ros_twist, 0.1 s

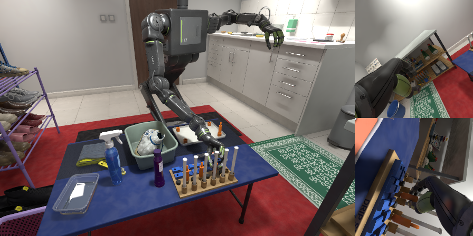R 599 -275 69, 57 -66 -50, 76 65 0, 13, tips 15 33 124, 23 62 125, 6 60 125, -10 40 62, -21 39 56. L 394 412 499, 36 -14 -92, -85 35 -39, 30, tips 15 -24 124, 21 -69 126, 4 -70 125, -13 -71 121, -27 -72 110. Base. Camera 980 -777 631, -70 54 -47, 61 79 0

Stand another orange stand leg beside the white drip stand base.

right_twist: {linear: {x: 0.000, y: 0.000, z: 0.000}, angular: {x: 0.00, y: 0.00, z: 0.00}}
right_gripper: {position: 0.000}
right_thumb: {thumb_x: 0.000, thumb_y: 0.000, thumb_z: 0.000}
right_index: {index_x: 0.000, index_y: 0.000, index_z: 0.000}
right_middle: {middle_x: 0.001, middle_y: -0.014, middle_z: 0.003}
right_ring: {ring_x: 0.001, ring_y: -0.001, ring_z: -0.017}
right_little: {little_x: -0.006, little_y: 0.001, little_z: -0.016}
left_twist: {linear: {x: 0.000, y: 0.000, z: 0.000}, angular: {x: 0.00, y: 0.00, z: 0.00}}
left_gripper: {position: 0.031}
left_thumb: {thumb_x: 0.000, thumb_y: 0.000, thumb_z: 0.000}
left_index: {index_x: 0.000, index_y: 0.000, index_z: 0.000}
left_middle: {middle_x: 0.000, middle_y: 0.000, middle_z: 0.000}
left_ring: {ring_x: 0.000, ring_y: 0.000, ring_z: 0.000}
left_little: {little_x: 0.000, little_y: 0.000, little_z: 0.000}
cmd_vel: {linear: {x: 0.000, y: 0.000}, angular: {z: 0.00}}
